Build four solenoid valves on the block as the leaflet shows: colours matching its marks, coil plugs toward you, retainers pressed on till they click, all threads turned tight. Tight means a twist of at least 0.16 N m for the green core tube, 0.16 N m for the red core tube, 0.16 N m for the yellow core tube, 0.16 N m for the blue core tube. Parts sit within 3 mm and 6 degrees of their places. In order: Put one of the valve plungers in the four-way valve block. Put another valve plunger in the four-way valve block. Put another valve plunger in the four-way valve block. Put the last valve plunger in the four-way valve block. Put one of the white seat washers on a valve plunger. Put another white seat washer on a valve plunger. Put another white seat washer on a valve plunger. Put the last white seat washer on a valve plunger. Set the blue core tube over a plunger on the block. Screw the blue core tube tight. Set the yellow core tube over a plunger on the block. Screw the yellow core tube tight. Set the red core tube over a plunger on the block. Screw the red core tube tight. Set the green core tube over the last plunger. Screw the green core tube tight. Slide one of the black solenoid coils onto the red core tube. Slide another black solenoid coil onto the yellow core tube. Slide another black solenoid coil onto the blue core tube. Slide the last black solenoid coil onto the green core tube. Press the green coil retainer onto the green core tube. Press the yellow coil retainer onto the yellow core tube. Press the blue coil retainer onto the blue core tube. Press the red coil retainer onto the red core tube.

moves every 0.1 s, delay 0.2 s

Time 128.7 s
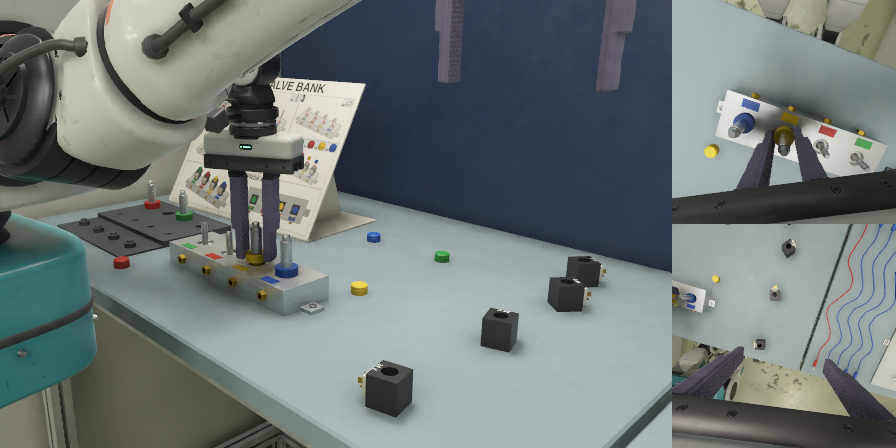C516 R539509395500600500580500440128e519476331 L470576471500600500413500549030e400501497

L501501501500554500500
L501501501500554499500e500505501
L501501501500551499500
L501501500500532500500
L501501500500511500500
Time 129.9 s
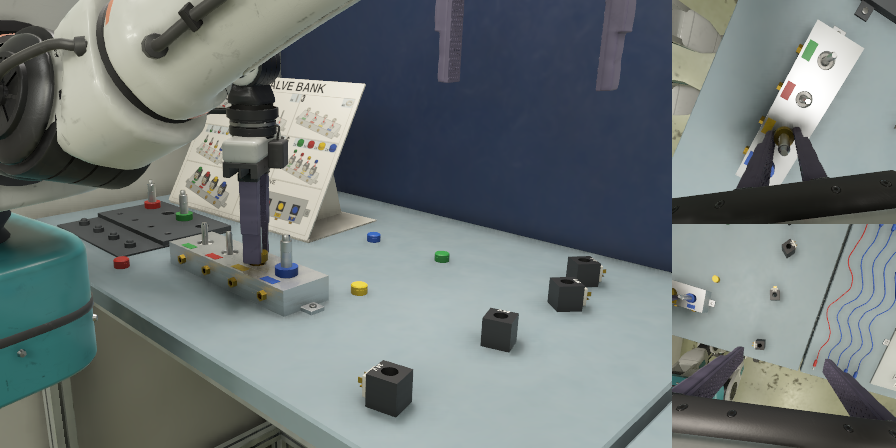C516 R539509395500600500580500440128e519476331 L470576472500600500515500599030e400503498

hold
L500500500500487500500
L500500500500465500500e499496500
L500500500500450500500
L500499500500446500500e500494499
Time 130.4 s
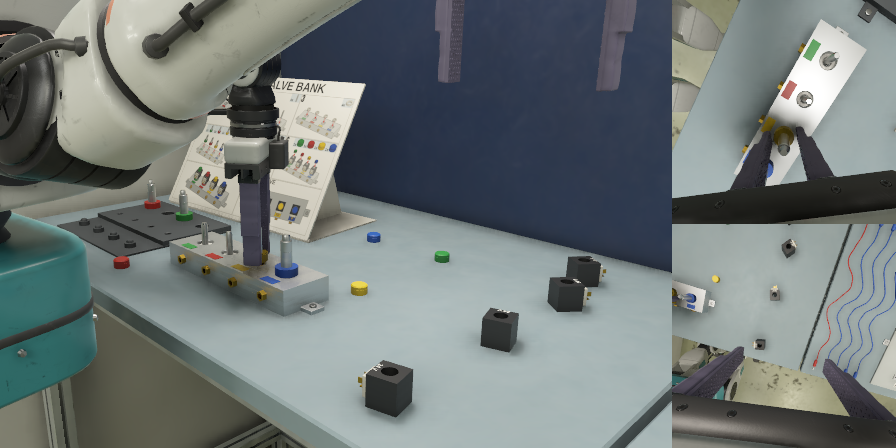C516 R539509395500600500580500440128e519476331 L471576472500600500500500600039e400503498

L500500500500445500500
L500500500500445500500
L500500500500445500500e500494499
L500500500500445500500
L500499500501445500500
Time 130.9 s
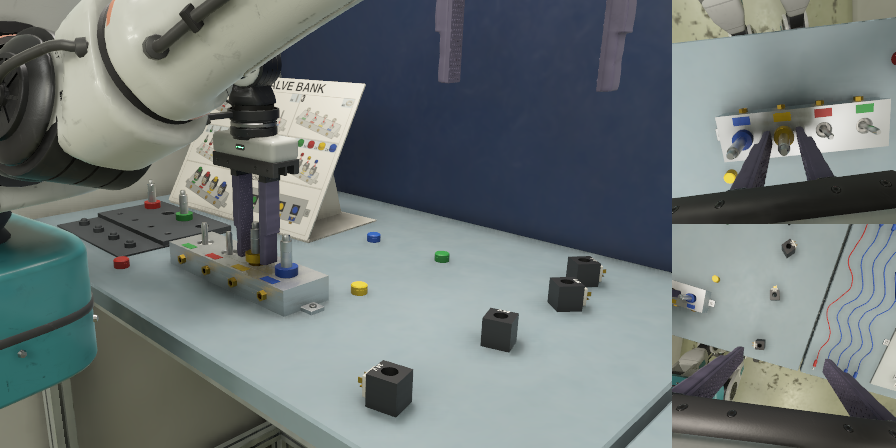C516 R539509395500600500580500440128e519476331 L471576471500600500415500552039e400501497

L500500500501445500500e499493499
L500500500500445500500
L500500500500444500500
L500500500500444500500e501493498
L500500500500445500500
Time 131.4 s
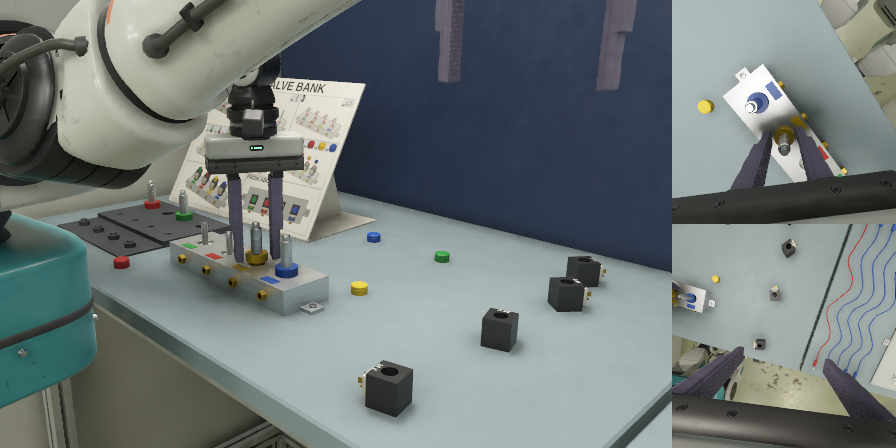C516 R539509395500600500580500440128e519476331 L471576472500600500412500453039e401498497

L500500500500445500500
L500500500500445500500e501492497
L500500500500445500500
L500500500500445500500
L500500500500445500500e501492497
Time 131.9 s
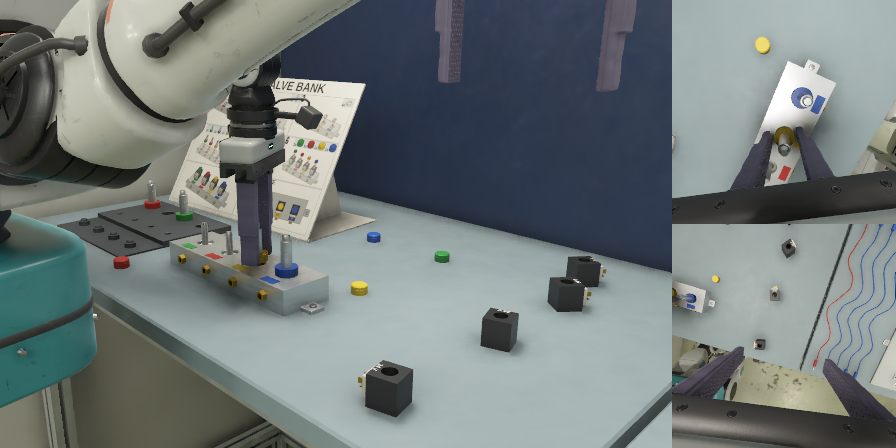C516 R539509395500600500580500440128e519476331 L471576472500600500497500400039e401494495

L500500500500445500500
L500500499500445500500e501490496
L500500500500445500500
L500500500500445500500
L500500500500445500500e501489495
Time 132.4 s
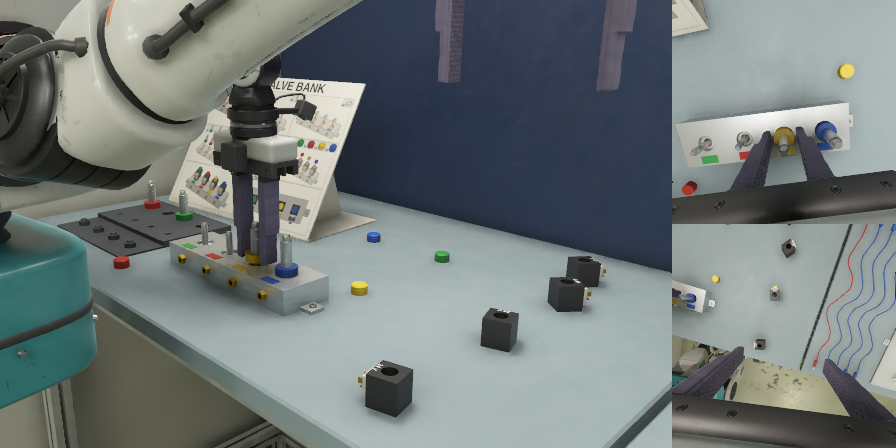C516 R539509395500600500580500440128e519476331 L471576471500600500584500446039e402489494

L500500500500445499500
L500499500500445500500
L500500500500457500500
L500500500500479500500
L500500500
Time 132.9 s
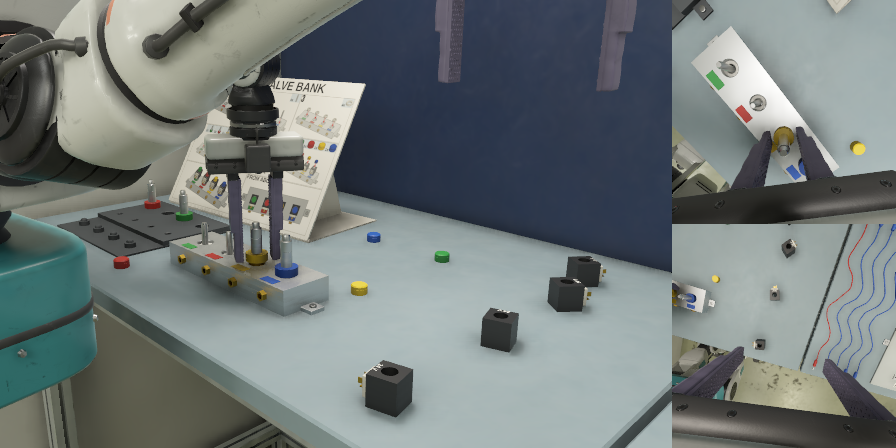C516 R539509395500600500580500440128e519476331 L471576471500600500590500544039e402485491

hold
L500500500500501500461
hold
hold
hold
hold
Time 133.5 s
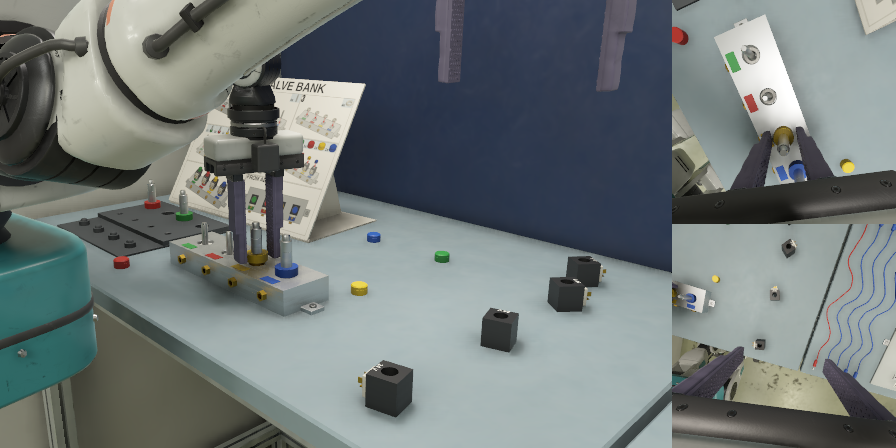C516 R539509395500600500580500440128e519476331 L471576471500600500585500552039e402485491

hold
L500500501500511499500e499498500
L500500501500532500500
L500500501500547500500
L501500500500551500500e498509505
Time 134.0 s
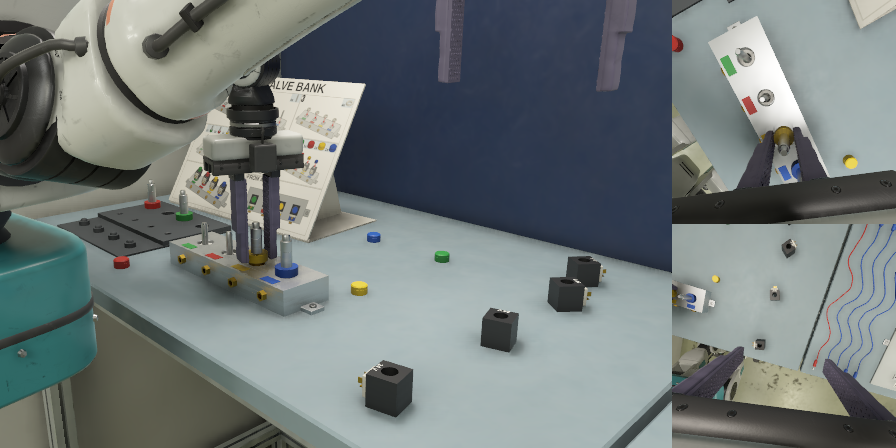C516 R539509395500600500580500440128e519476331 L470576471500600500595500532030e402485492

L501500500500551500500
L501500500500551500500
L501500500500552500500e499507503
L501500500500552500500
L501500500500552500500
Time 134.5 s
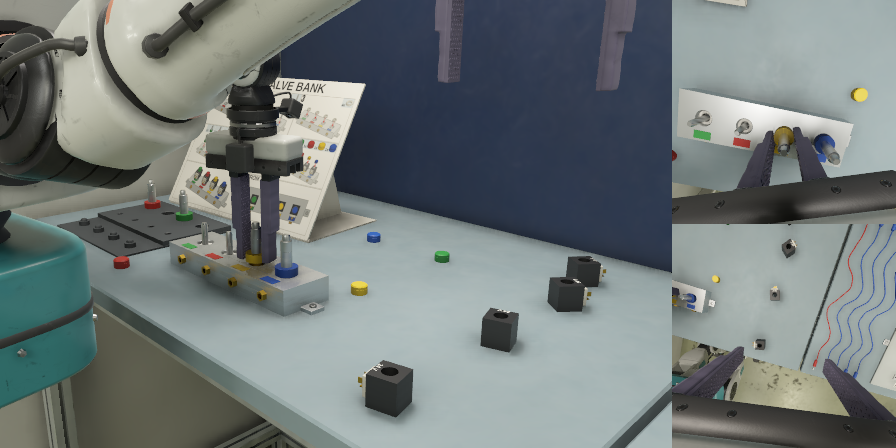C516 R539509395500600500580500440128e519476331 L470576471500600500580500440030e401490494

L501500500500551500500e499507503
L501500500500551500500
L501500500500552500500
L501500500500552500500e499506502
L501500500500552500500
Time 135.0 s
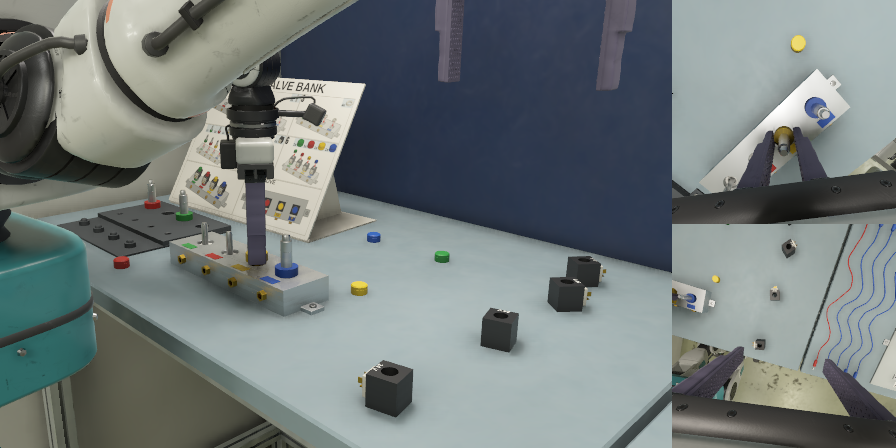C516 R539509395500600500580500440128e519476331 L470576471500600500496500400030e401495496

L501500500500552500500e500505501
L501500500500551500500
L501500500500551500500
L501500500499552500500e498505502
L501500500499552500500
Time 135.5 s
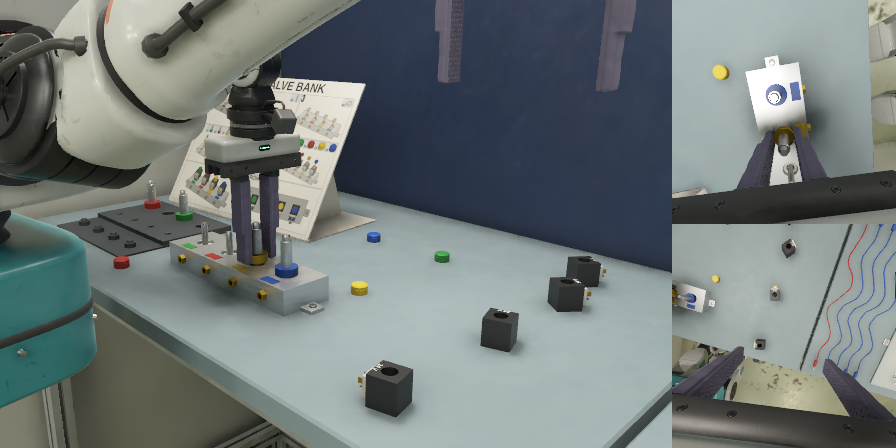C516 R539509395500600500580500440128e519476331 L470576471500600501415500447030e401498497

L501500500500552500500
L501500500500552500500e499503501
L501500500500551500500
L501500500500551500500
L501500500500552500500e501503500
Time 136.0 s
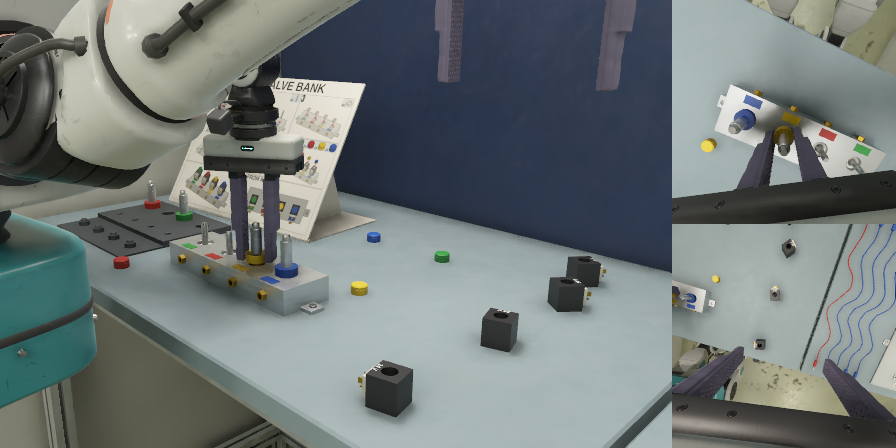C516 R539509395500600500580500440128e519476331 L470576471500600500408500540030e400501497

L500500500500552500500
L500500500500552500500
L500500500500552500500e501503500
L501500500500551500500
L501500500500540500500
